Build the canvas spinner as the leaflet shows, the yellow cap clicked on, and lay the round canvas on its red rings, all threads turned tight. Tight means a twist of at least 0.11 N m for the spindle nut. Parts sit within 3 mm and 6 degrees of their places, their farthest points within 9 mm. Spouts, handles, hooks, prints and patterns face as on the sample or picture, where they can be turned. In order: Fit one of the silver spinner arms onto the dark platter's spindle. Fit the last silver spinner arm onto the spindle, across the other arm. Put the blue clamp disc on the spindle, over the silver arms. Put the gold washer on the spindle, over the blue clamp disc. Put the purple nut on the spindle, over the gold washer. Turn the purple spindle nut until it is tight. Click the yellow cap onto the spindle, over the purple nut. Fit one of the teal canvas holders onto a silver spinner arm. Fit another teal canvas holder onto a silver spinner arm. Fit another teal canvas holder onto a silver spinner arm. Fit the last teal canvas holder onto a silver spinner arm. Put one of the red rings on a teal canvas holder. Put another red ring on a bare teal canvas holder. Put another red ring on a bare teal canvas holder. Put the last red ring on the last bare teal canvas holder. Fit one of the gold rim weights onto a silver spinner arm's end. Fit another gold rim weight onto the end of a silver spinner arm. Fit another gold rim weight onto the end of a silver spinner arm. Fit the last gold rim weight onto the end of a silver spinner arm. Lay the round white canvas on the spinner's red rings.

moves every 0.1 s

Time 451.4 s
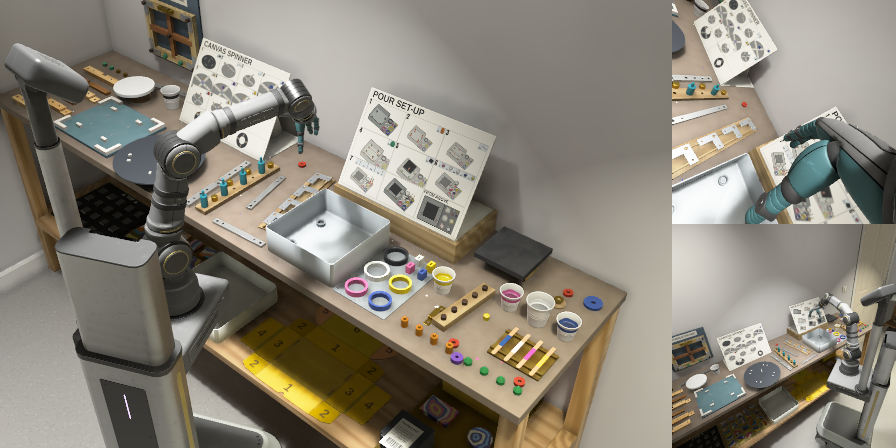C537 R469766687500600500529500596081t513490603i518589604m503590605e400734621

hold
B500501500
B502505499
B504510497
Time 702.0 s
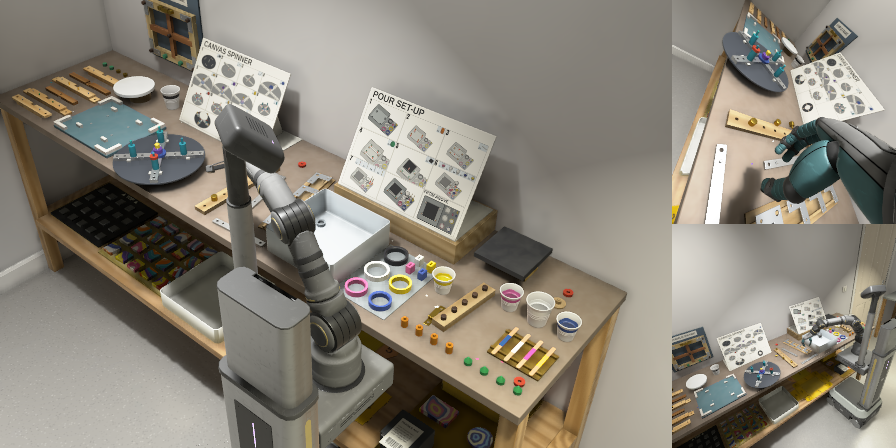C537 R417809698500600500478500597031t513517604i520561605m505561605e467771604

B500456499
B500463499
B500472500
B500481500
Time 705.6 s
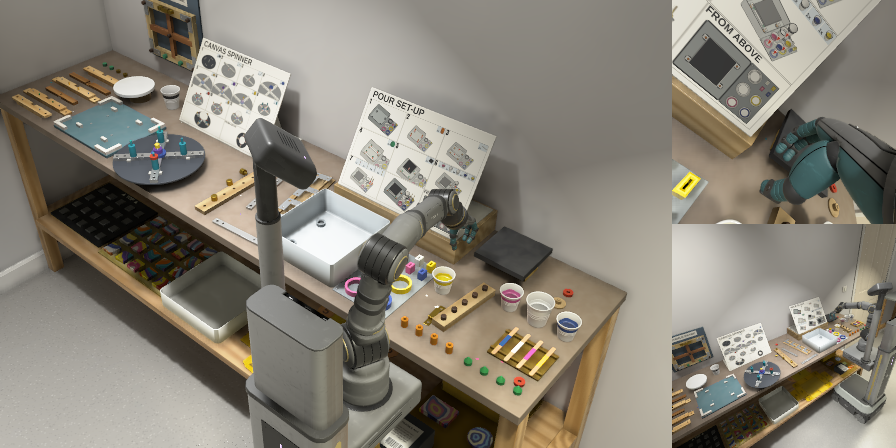C537 R573820646499600500577501564035t513515604i520563605m505563605e513760562

R565503481500515499500
R565502482500515498500
R566503483501514498500
R566506483501514500500
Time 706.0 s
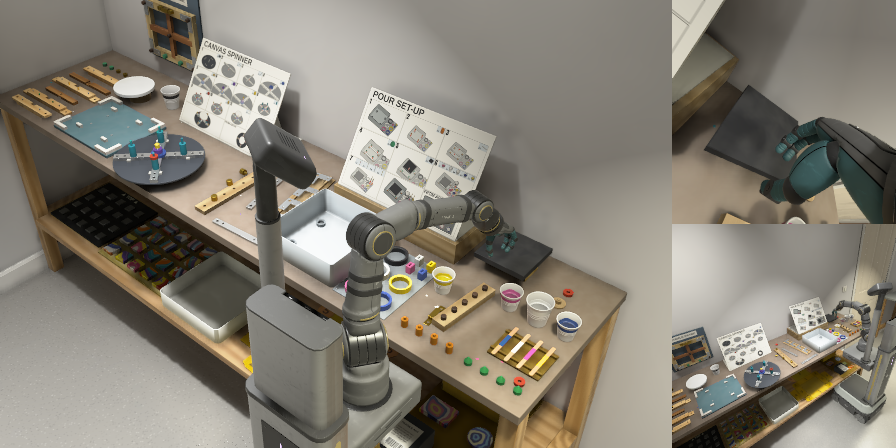C537 R597821639500600500587500549035t513515604i520563605m505563605e509763584

R565506482501514500500
R564506482500515500500
R564508482500515500500
R563512483500514500500
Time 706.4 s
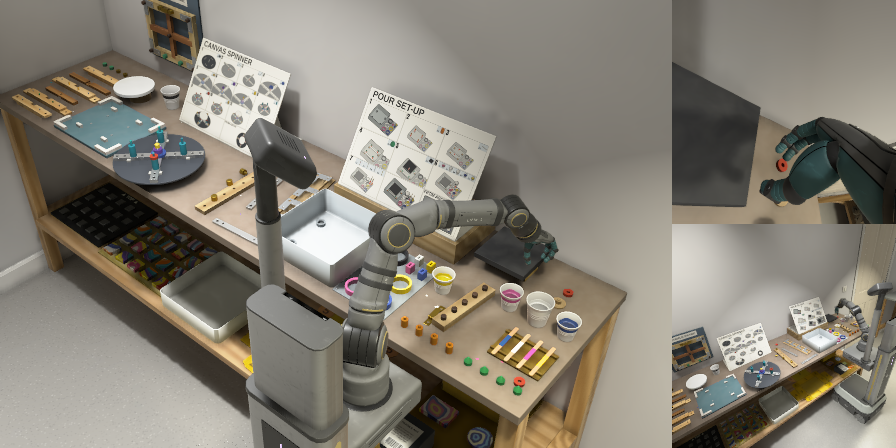C537 R618823634500600500594500534035t513515604i520563605m505563605e523772598

R557521484501513499500
R549528486501511499500
R533530491501508499500
R518527495
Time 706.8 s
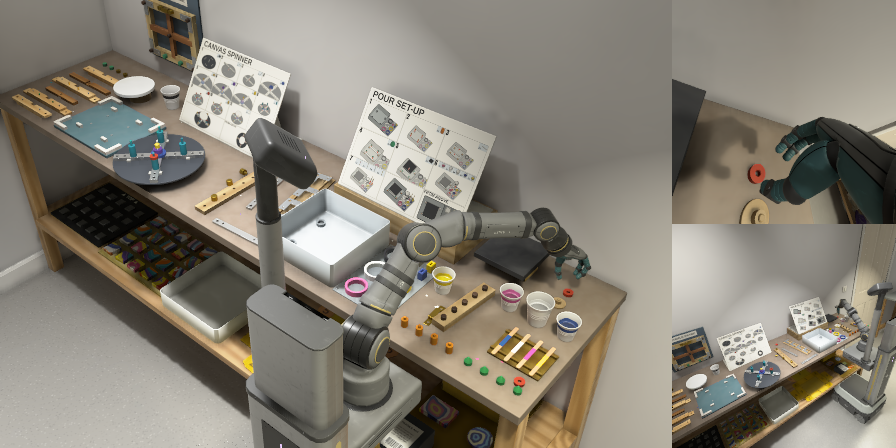C537 R640832628500600500598501518035t513515604i520563605m505563605e538783602

R506517499
hold
hold
hold
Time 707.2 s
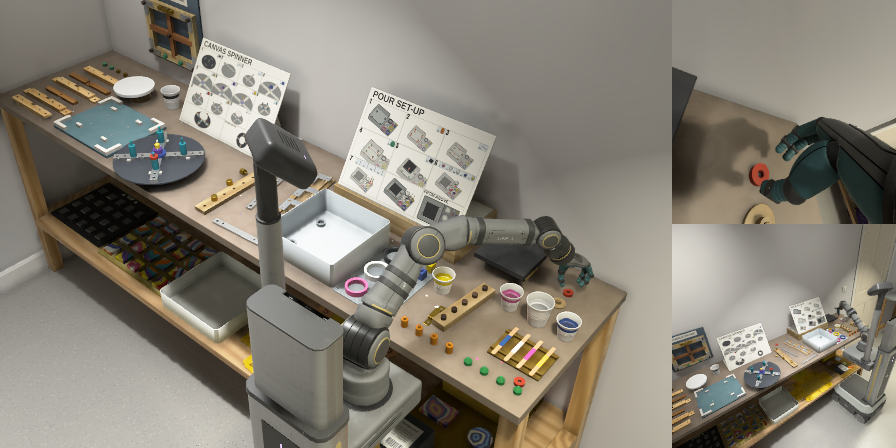C537 R641837627500600500599500517035t513515604i520563605m505563605e540785602

hold
hold
hold
R499500500
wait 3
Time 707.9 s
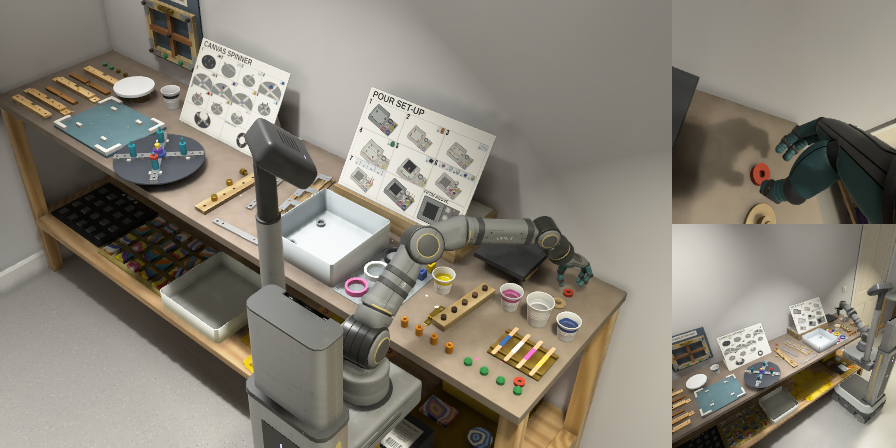C537 R641837628500600500599500517035t513515604i520563605m505563605e539785602

R500509500e500504505
R500517499
R500521500
R500518500
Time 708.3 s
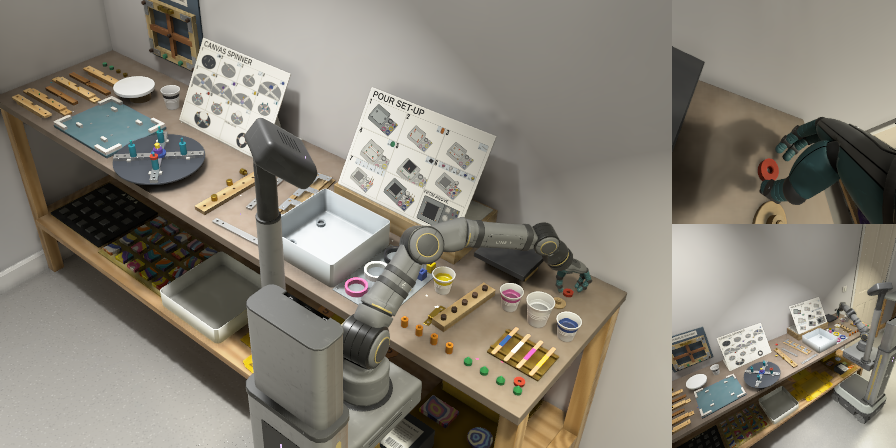C537 R641841627500600500599500517035t513515604i520563605m505563605e539786604

R500511500
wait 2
Rt500503500i500498500m500498500
Rt500505500i500496500m500496500
Rt500505500
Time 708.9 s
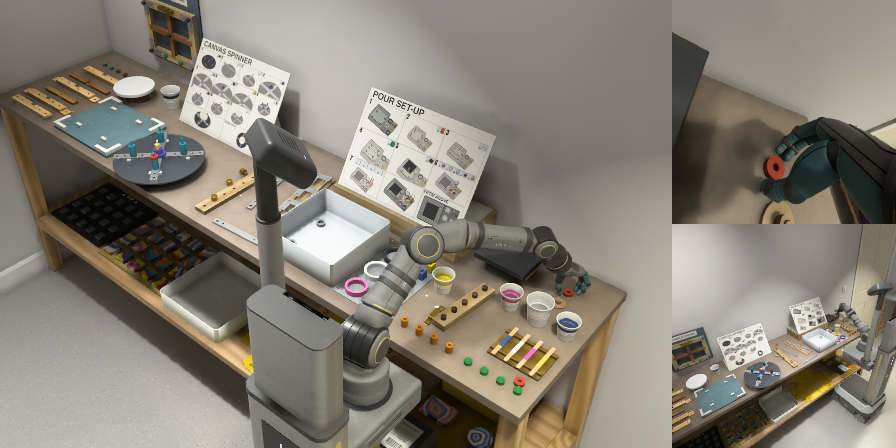C537 R641844627500600500599500517032t513517604i520561605m505561605e539787604

Rt500505500i500496500m500496500
Rt500504500i500497500m500496500
Rt500504500i500497500m500496500
Rt500504500i500497500m500496500
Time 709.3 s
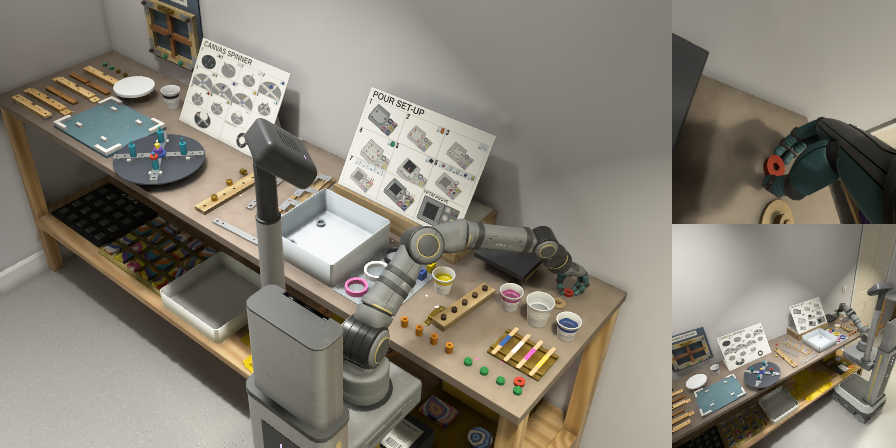C537 R641844627500600500599500517023t513522605i520557605m505556605e539787604

Rt500505500i500497500m500496500
Rt500500499i500496500m500501500
Rt500504499i499500500m500499500
Rt501511497i499498499m500496498
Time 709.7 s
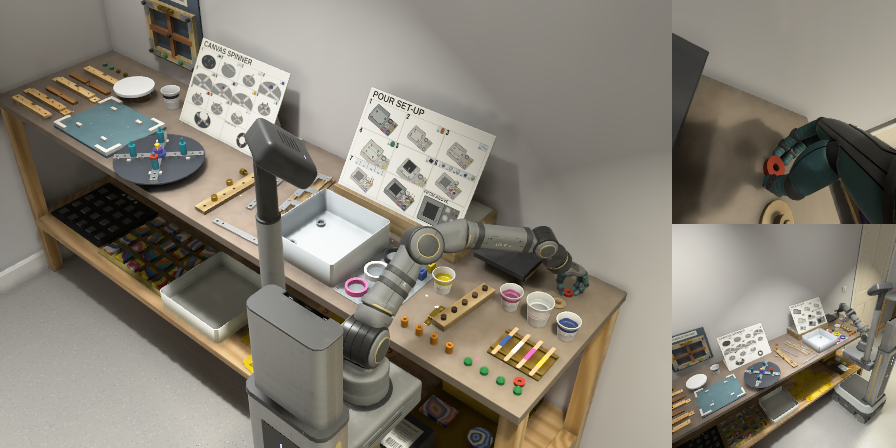C537 R641844627500600500599500517021t513522604i520556605m505555605e539787604

Rt501517495i499495498m500493497
Rt501513497m500494498
Rt500511497
hold
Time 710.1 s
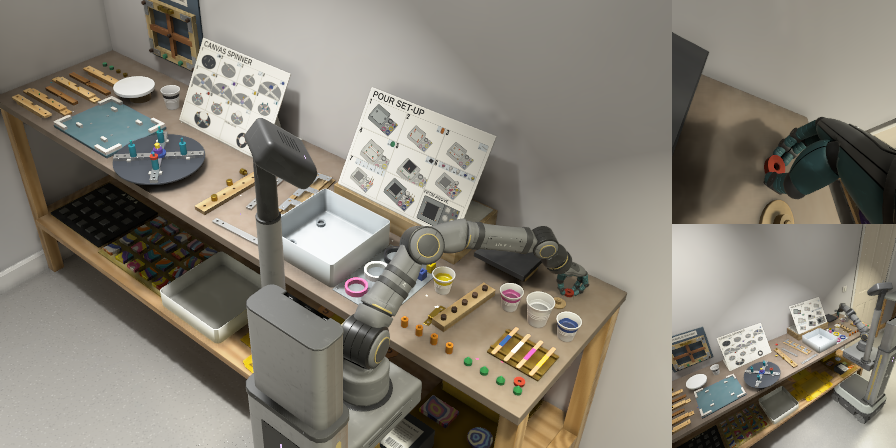C537 R641844627500600500599500517018t513524604i520555605m505555605e539787604

hold
R500488499
R499474498
R494460493
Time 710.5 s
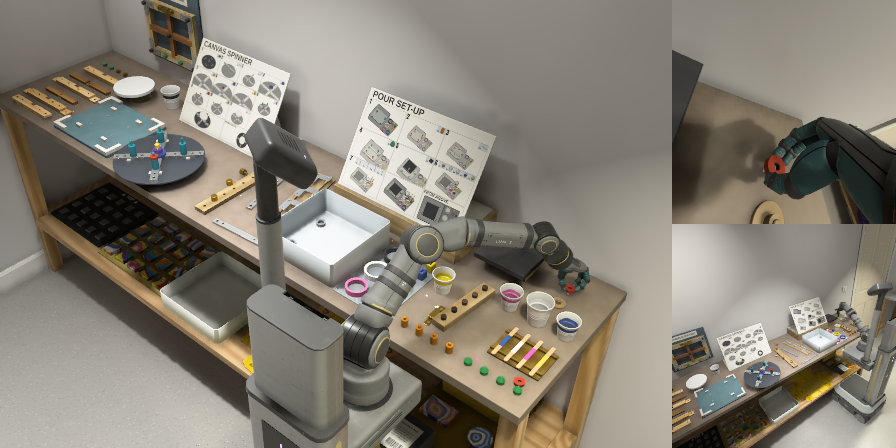C537 R640839627500600500599500517018t513524604i520555605m505555605e539786603

R488454487
R481453479
R477457474
R474463471t501512497m500493498
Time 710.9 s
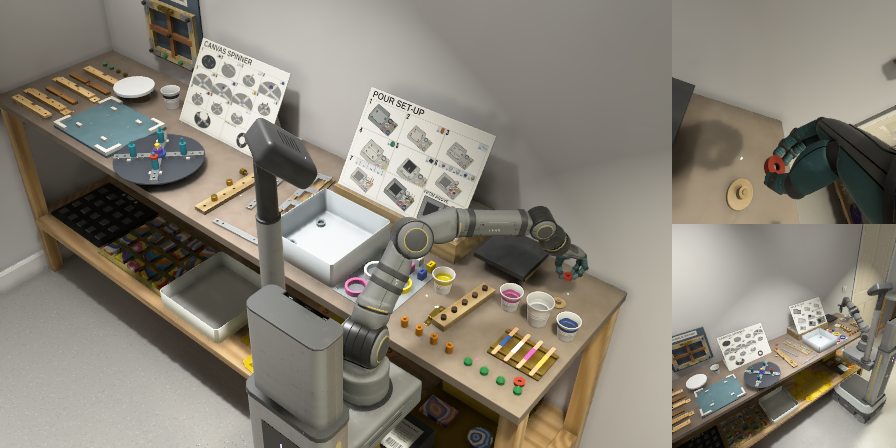C537 R634822619501600501599499517018t513524604i520555605m505555605e532777598

R474469471t501513496i499494499m500492497
R479479476t501515495i499493498
R485488482t501516495m499491496
R492496490499501501500
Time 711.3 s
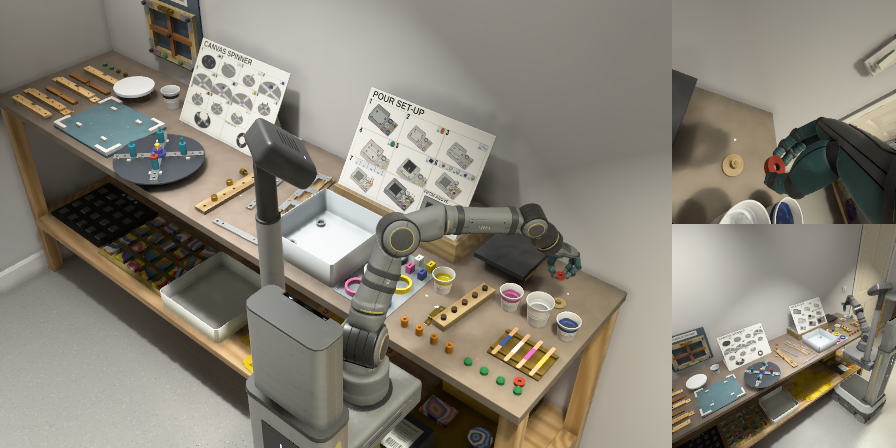C537 R626815611501600501599499517018t513524604i520555605m505555605e524769591

hold
hold
hold
hold
hold
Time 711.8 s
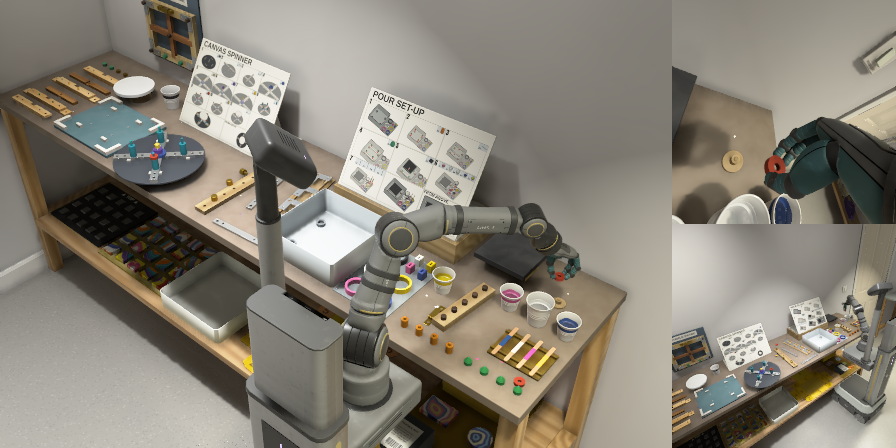C537 R626815610500600500599500516018t513524604i520555605m505555605e523768591

B500502500
B500507500
B499514500
B499522500
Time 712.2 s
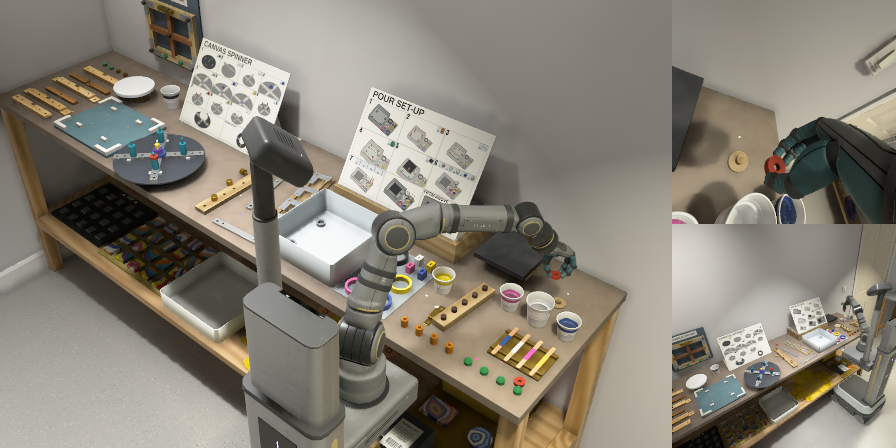C537 R623815613500600500599500516018t513524604i520555605m505555605e521768593

B498530500
B498538501
B497544501
B497550500
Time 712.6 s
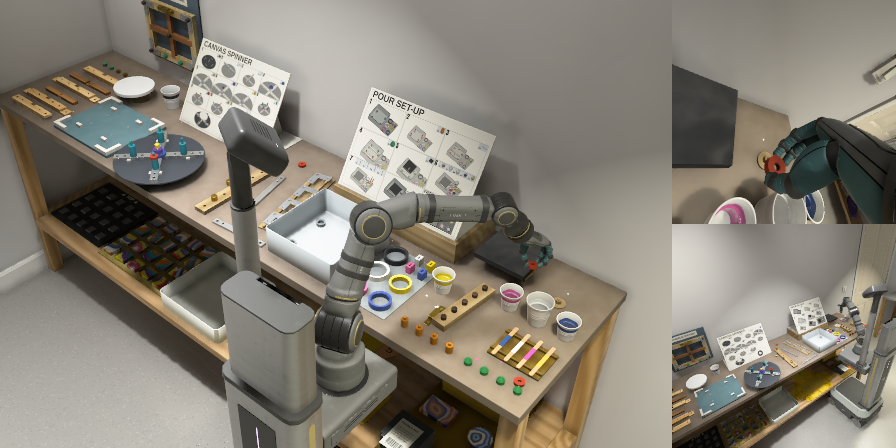C537 R612815622500600500599500516018t513524604i520555605m505555605e509768602

B497555500
B497560501
R500499501 B497564501
B497568500
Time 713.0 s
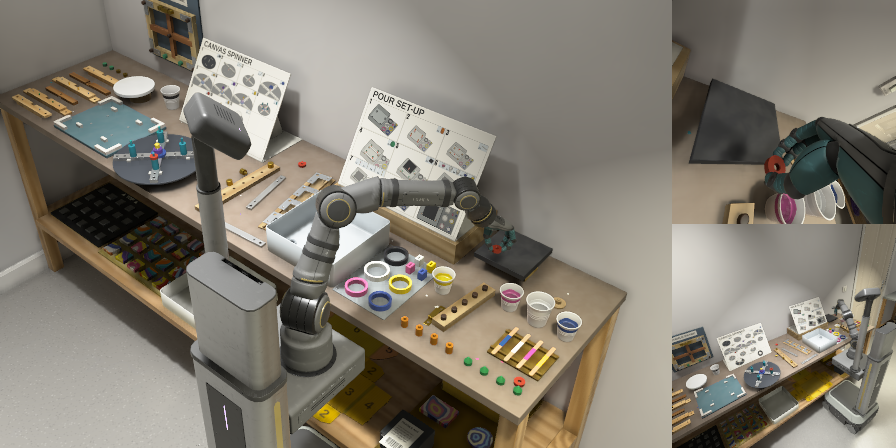C537 R589815639500600500599500516018t513524604i520555605m505555605e489768618

B496570500
B496572501
B496573501
B496573500
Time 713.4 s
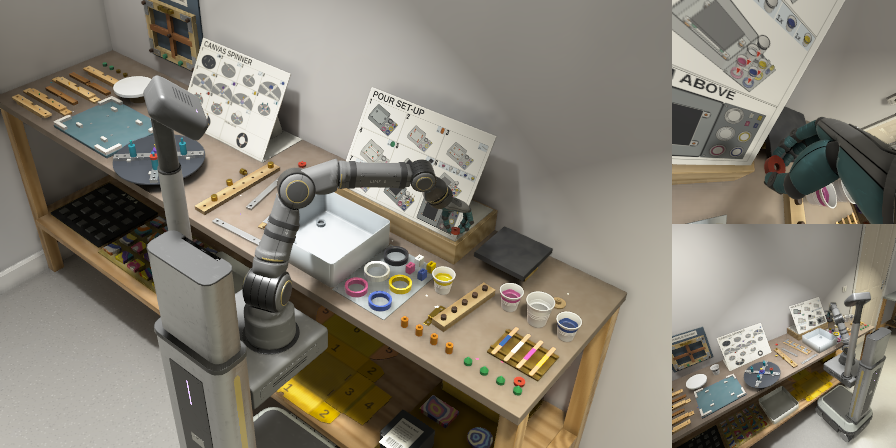C537 R564815659500600500599500516018t513524604i520555605m505555605e465768636

B496572500
B496570501
B496568501
B496565500
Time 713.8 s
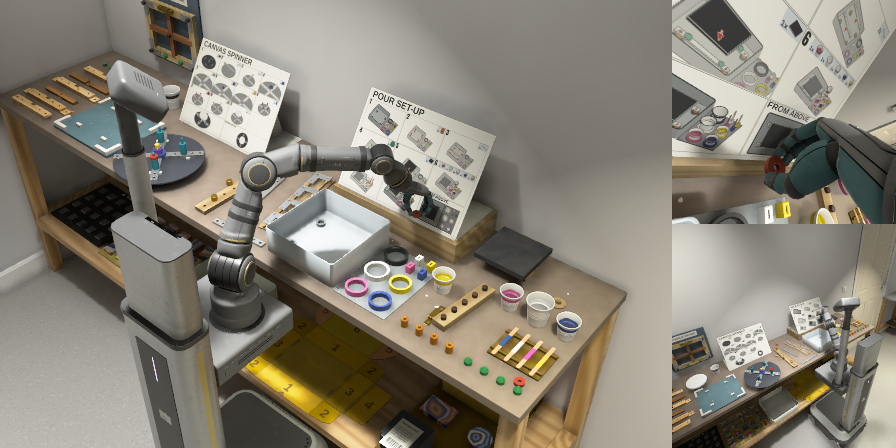C537 R540815677500600500599500517018t513524604i520555605m505555605e441768655

B497560500
B497555501
B498550501
B498544500
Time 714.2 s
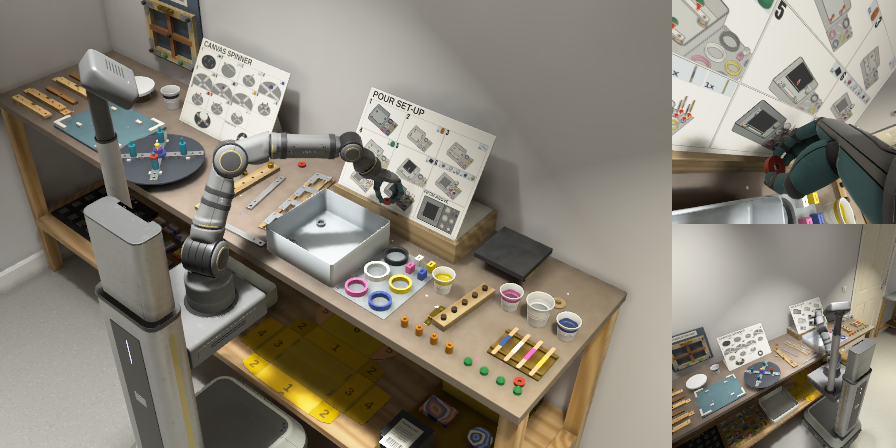C537 R522815691500600500599500517018t513524604i520555605m505555605e421768669

B498538500
B498530500
B499523500
B499515500
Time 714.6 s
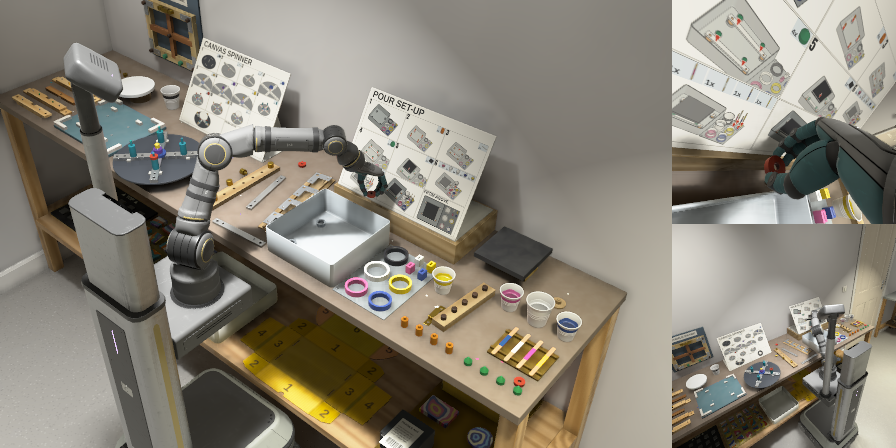C537 R513815698500600500599500517018t513524604i520555605m505555605e411768678

B499508500
hold
hold
hold
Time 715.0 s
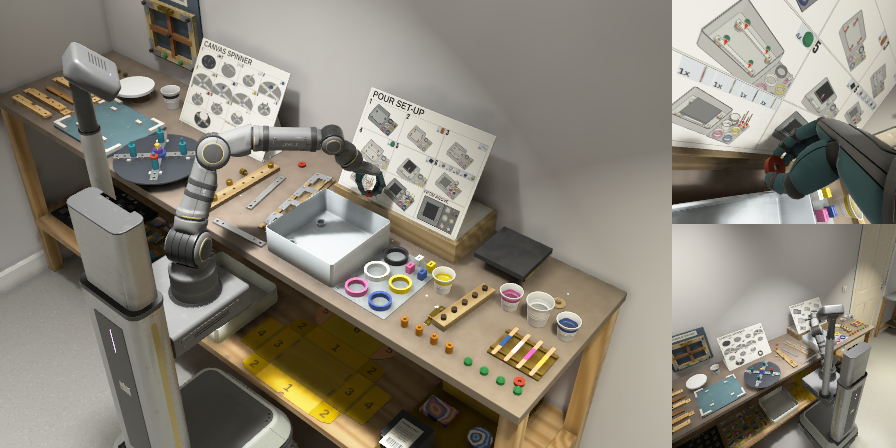C537 R511815699500600500599500517018t513524604i520555605m505555605e409768679

hold
R487500508500497500500
R472499516500493500500t500515495
R457498524500489500500
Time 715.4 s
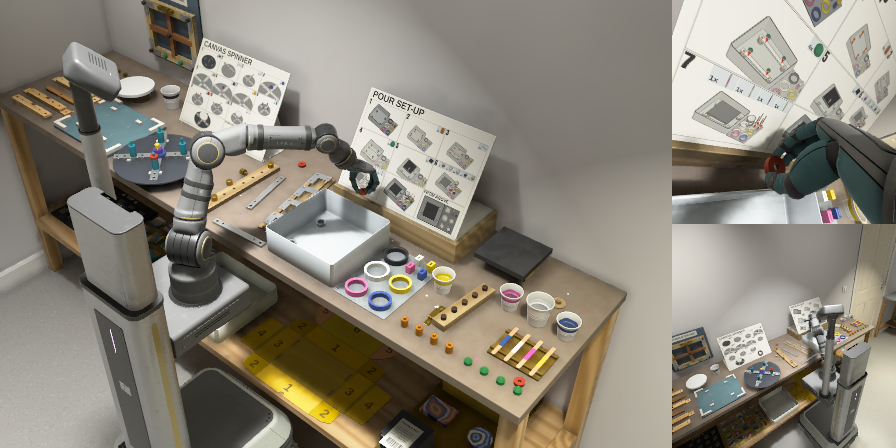C537 R507815701500600500598500520018t513524604i520555605m505555605e405766677

R449498528500487500500
R445499531500486500500
R444500532500486501500
R444502533500485502500e508494432
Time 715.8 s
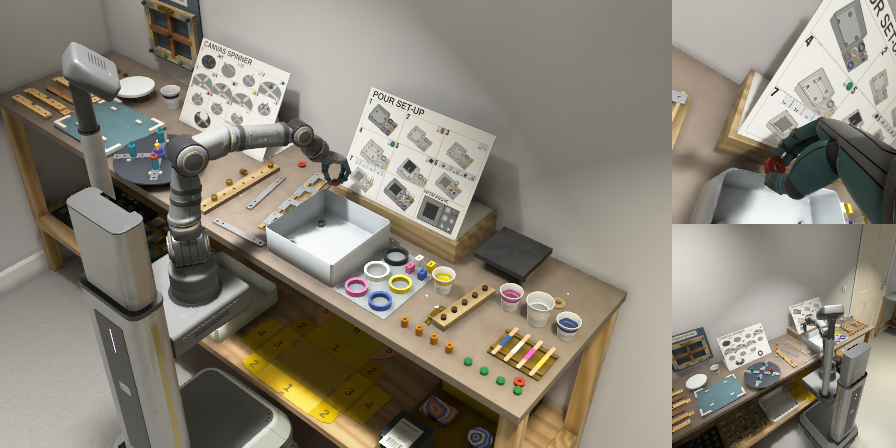C537 R485814713500600500592500538018t512524604i520555605m505555605e396760661

R444501533500485501500
R444497532500485500500
R443496532500485499500
R444498532499485500500
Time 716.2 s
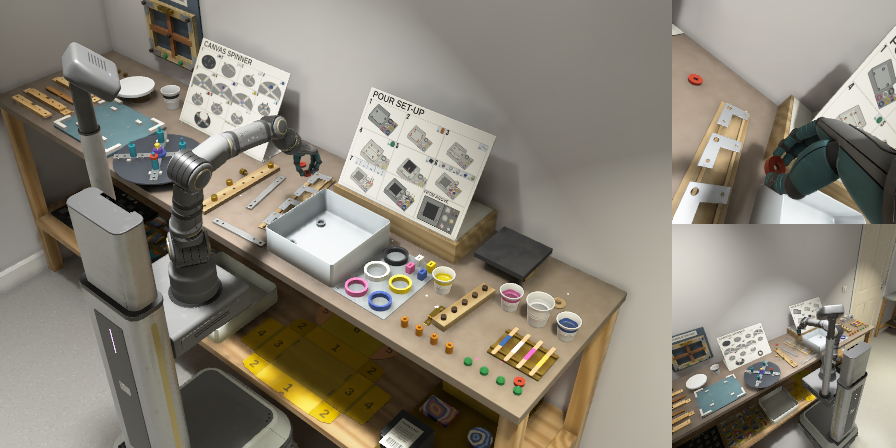C537 R464814725501600500583499555018t512524604i520555605m505555605e400761644

R444499532500486500500
R444500532500486501500e502501497
R444499532500486501500e502500501
R444499532500485501500
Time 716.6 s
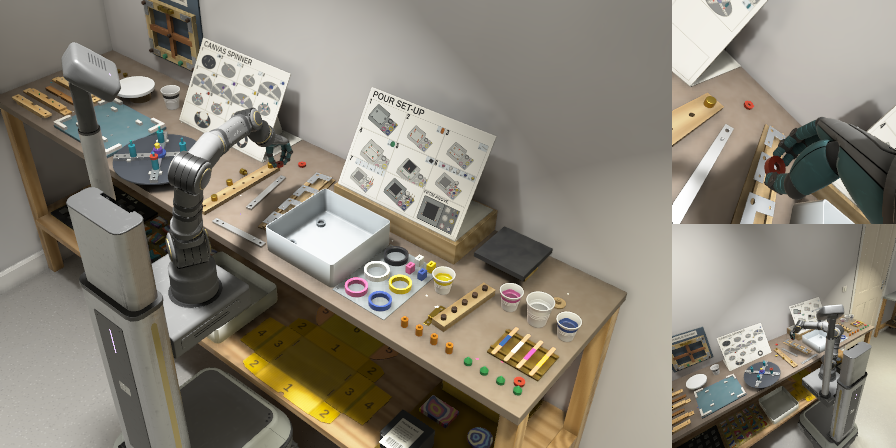C537 R443814736501600500572500569018t512524604i520555605m505555605e400761642

R444499532500485501500
R444499532500485501500
R445499532500486500500
R445499532500486500500
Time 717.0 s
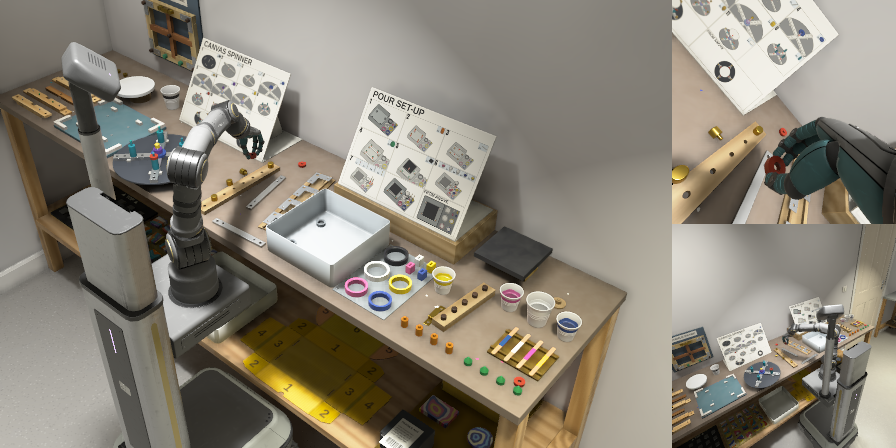C537 R422814748501600499558500581018t512524604i520555605m505555605e398760647

R445499532500486501500
R444499532500485501500
R444499532501485501500
R445499532501485500500
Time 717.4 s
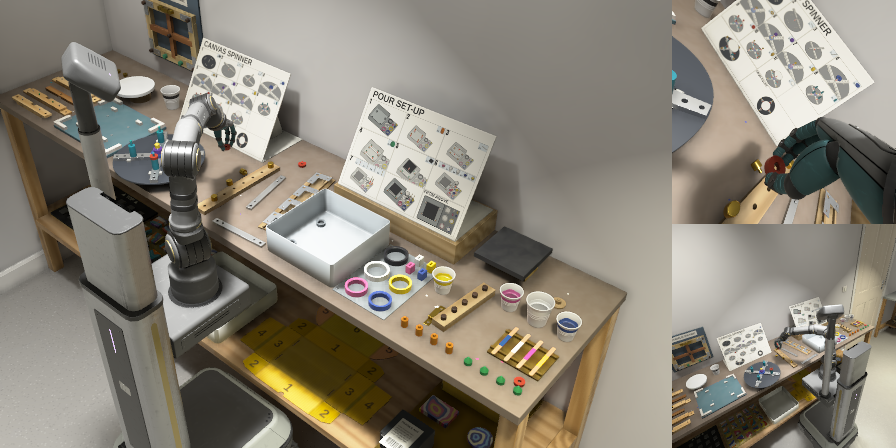C537 R401813760500600500542500591018t512524604i520555605m505555605e393760655

R445499532501486500500
R445499532500486501500
R445500531500486501500
R446501531500486501500
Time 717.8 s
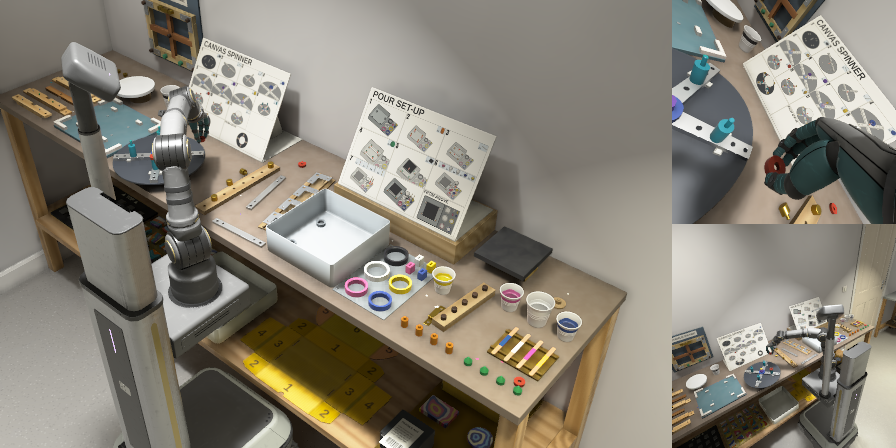C537 R383813770500600499527501596018t512524604i520555605m505555605e385761666

R449502529501486500500e476511528
R460503523501489500500
R472504516501492500500
R487503508
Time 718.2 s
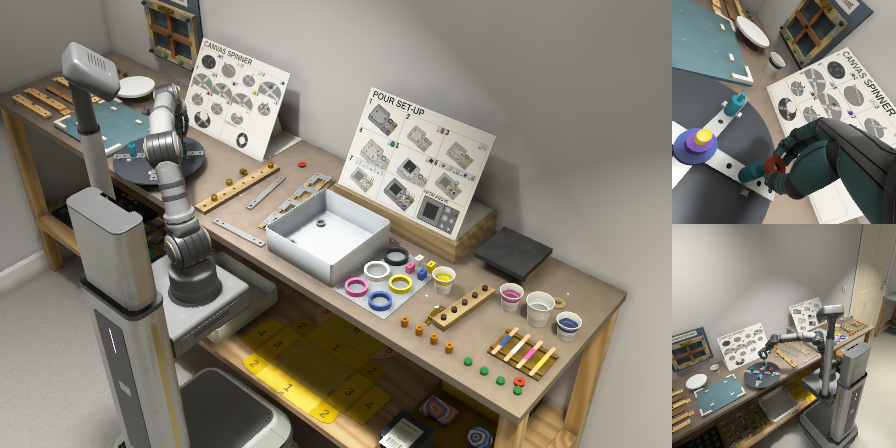C537 R365815779501600500512500599018t512524604i520555605m505555605e378765675

hold
R500500500
R501499500500500501500
hold
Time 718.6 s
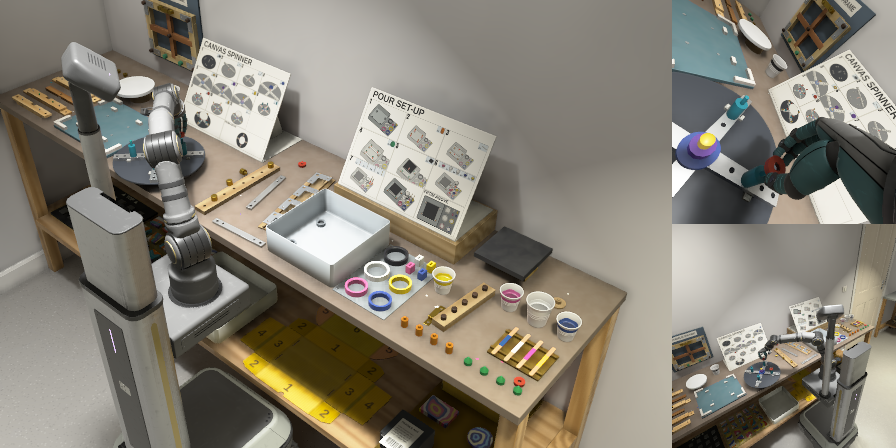C537 R365815779500600500512500599018t512524604i520555605m505555605e377765675

hold
R501503498
R501506498
R502507499
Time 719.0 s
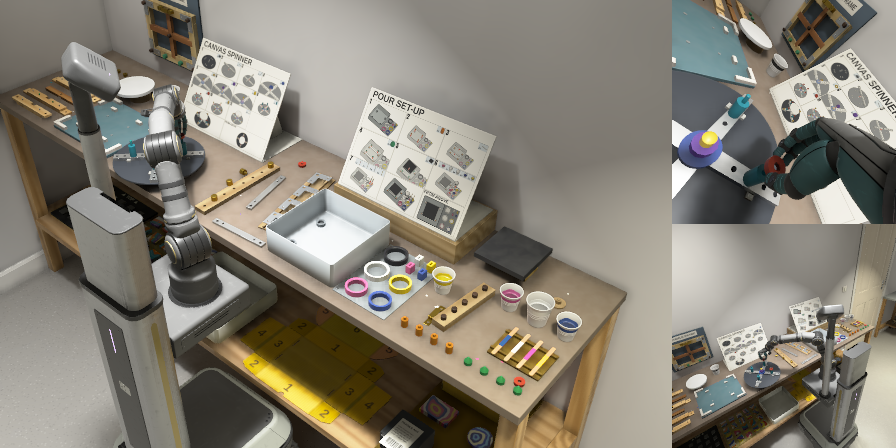C537 R365816779500600500512500599018t512524604i520555605m505555605e378765675

R503506501
R503507501
R502510500
R501513499
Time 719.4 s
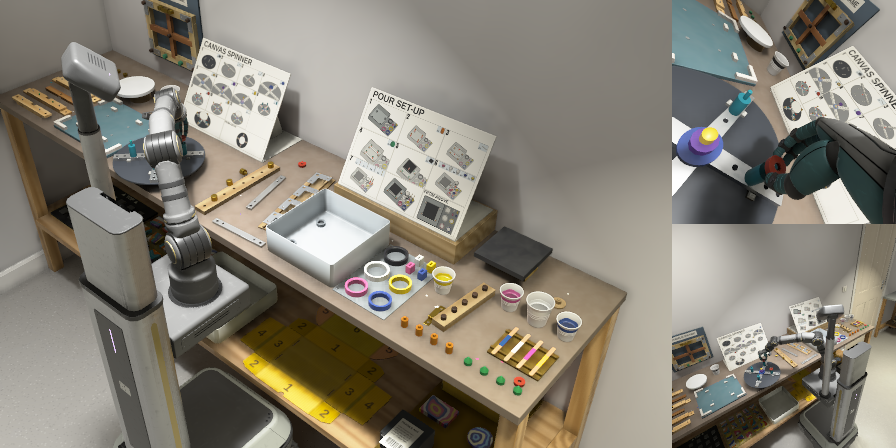C537 R365819779500600500512500599018t512524604i520554604m505555605e377765676

R501516499500500500500
R501512499
hold
hold
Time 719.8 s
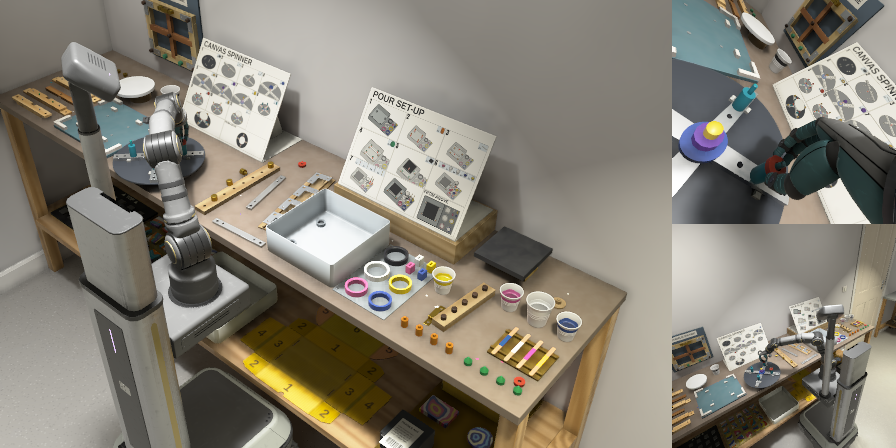C537 R365822779500600500512500599018t512524604i520554604m505555605e377766676

hold
Rt501511497i499495499m500494498
Rt500504499i500498499m500498499
Rt500499500i500501500m500501500
Rt500499500i500501500m500501500
R501502500t500498500i500502500m500502500
Rt500498500i500503500m500502500
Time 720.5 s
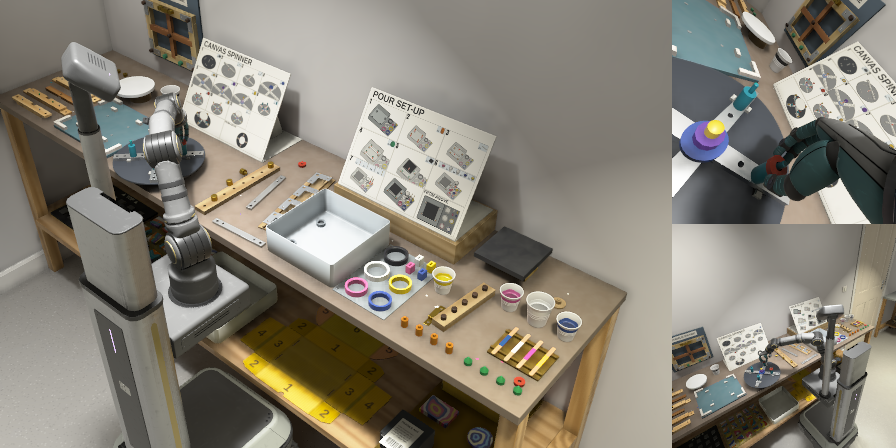C537 R365823779500600500512500599021t512522604i520556605m505557605e377766676

Rt500496500i500504500m500504500
Rt500497500i500502500m500503500
Rt500497500i500501500
Ri500501500m500501500
hold
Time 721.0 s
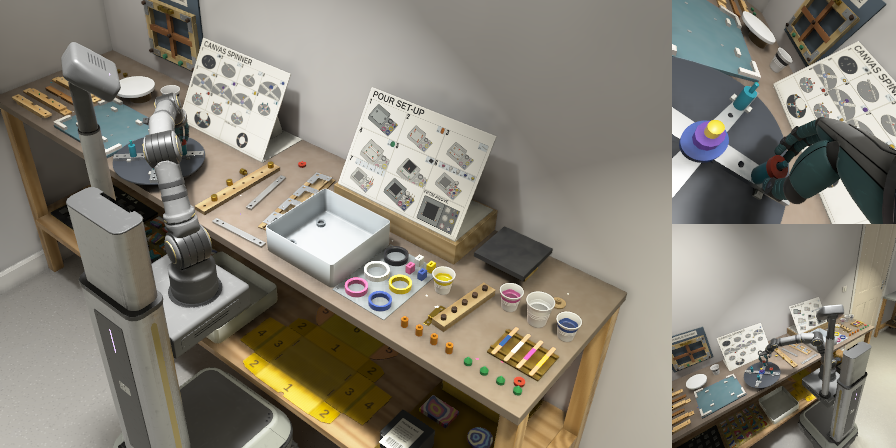C537 R365823779500600500512500599030t512518604i520561605m505561605e377766676

Ri500502501
Rm501501501
Rt501499500
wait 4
R502500499
hold
hold
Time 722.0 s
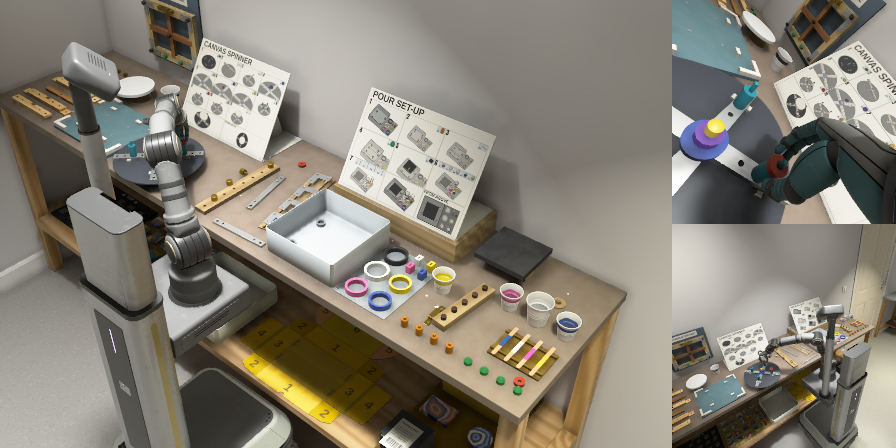C537 R365823779500600500512500599032t513517604i520562606m506562606e377766676

hold
R507487500t500498501i500501500m500501500
R516478500500501500500
R535481500500503500500t500499500
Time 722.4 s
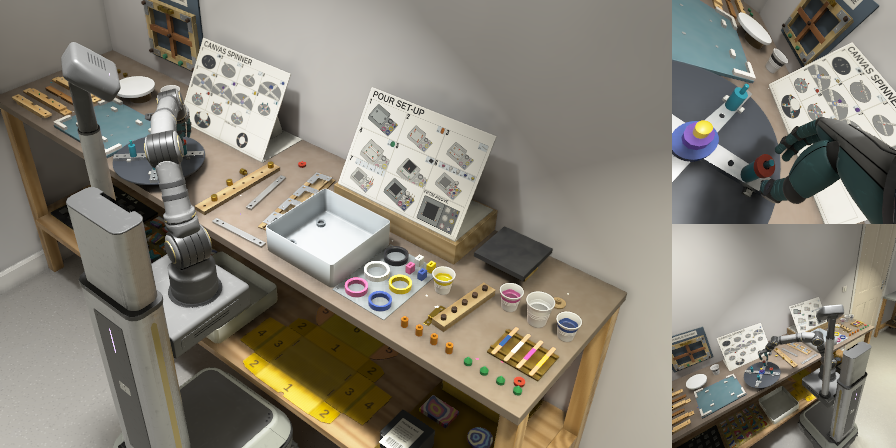C537 R367819779500600500512500599034t513515605i520562606m506562606e378765675

R551494500500504500500i500501500
R561504500500504500500
R564508500500504500500
R564509499500505500500
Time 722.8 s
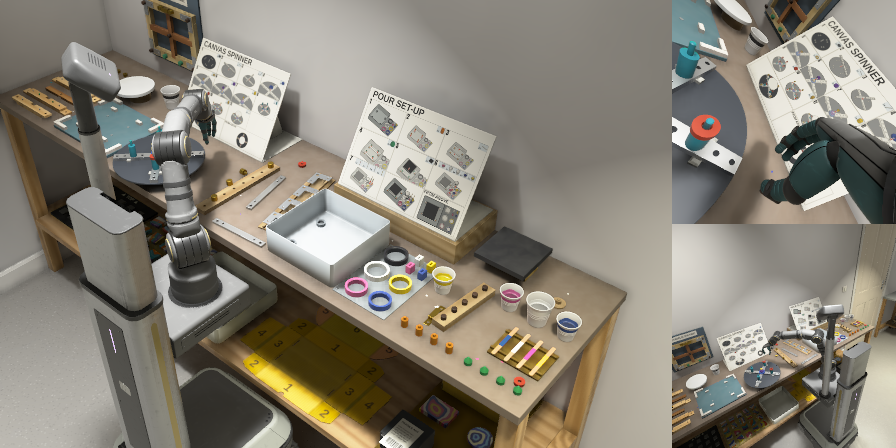C537 R387819780500600500517500599035t513516604i520563606m506563606e383764675

R564509500500505500500
R564509500500505500500
R564509500500505500500
R564509500500505500500
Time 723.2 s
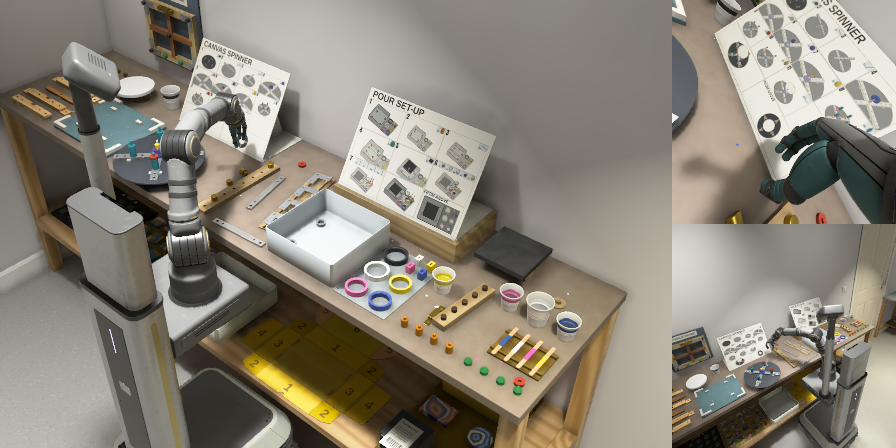C537 R413823780500600500524500597035t513516604i520563606m506563606e388765679

R564508500501505500500
R564509500501505500500
R564509500500505500500
R563509500500504500500
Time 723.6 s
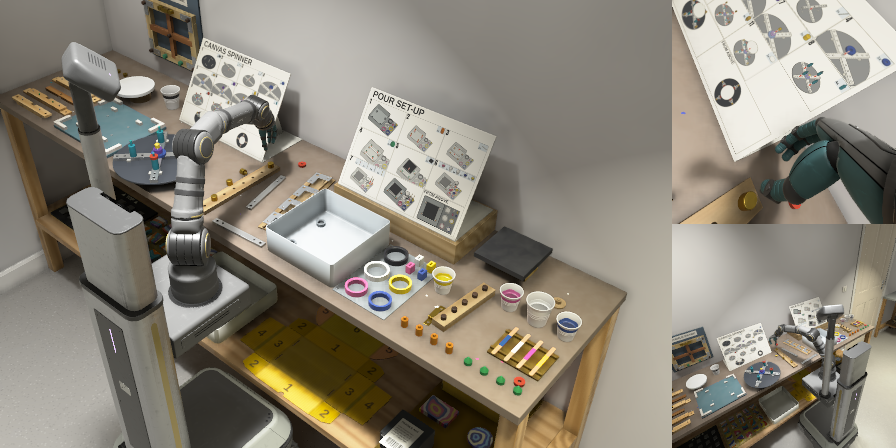C537 R434826781499600500529500596035t513516604i520563606m506563606e395769685

R563509500500504500500
R559513499500504500500e523518519
R553518499500504499500e522519518
R536522500501503499500e516515513
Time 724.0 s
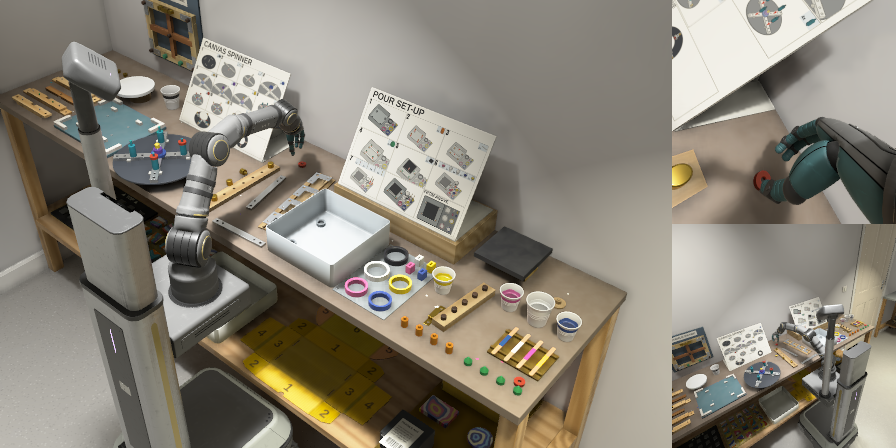C537 R455831781499600499534501594035t513516604i520563606m506563606e404775692

R520522500
R507515500
hold
hold
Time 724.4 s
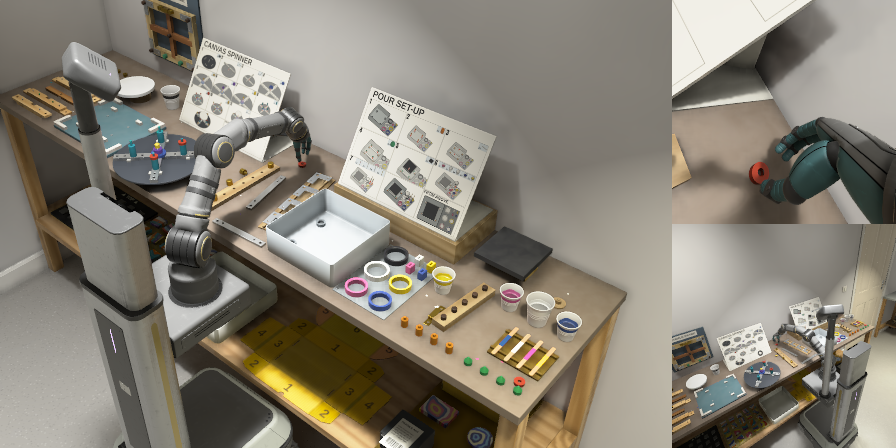C537 R460837781500600500535500594035t513516604i520563606m506563606e407778694

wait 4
R500500499
hold
hold
R500499500
hold
hold
R500509500
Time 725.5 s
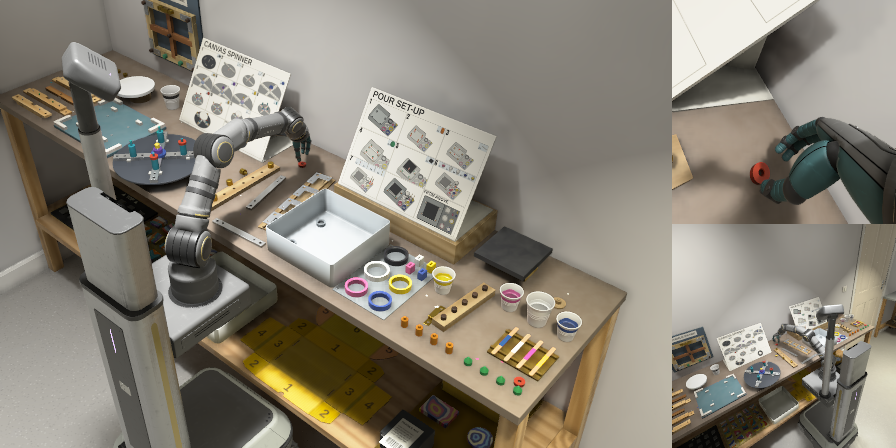C537 R460837781500600500535499594035t513516604i520563606m506563606e406778694

R500518500499500500500
R501522500
R501517500
R501510500
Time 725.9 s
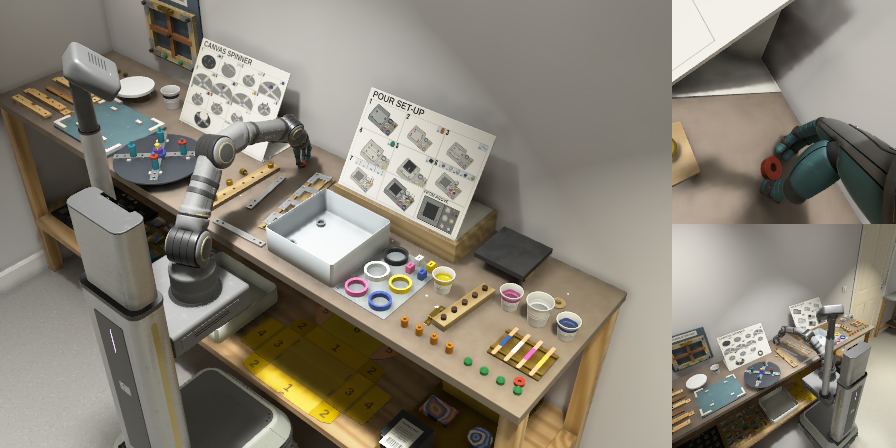C537 R460843781500600500535500594035t513516604i520563606m506563606e407779695

hold
R500501499
Rt500503500i500496500m500497500
Rt500505500i500494500m500494500
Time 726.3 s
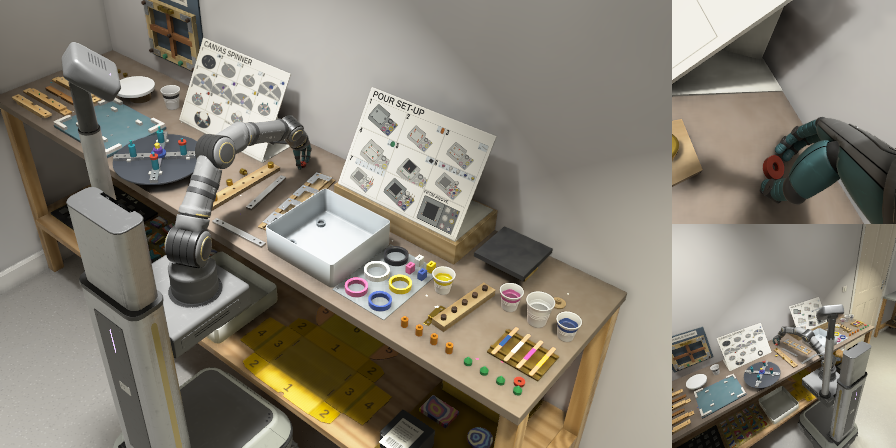C537 R460844781500600500535500594032t513517604i520562606m506562605e407779695

Ri500494500
Rt500504500i500494500m500494500
Rt500504500i500493500m500494500
Rt500504500i500493500m500494500
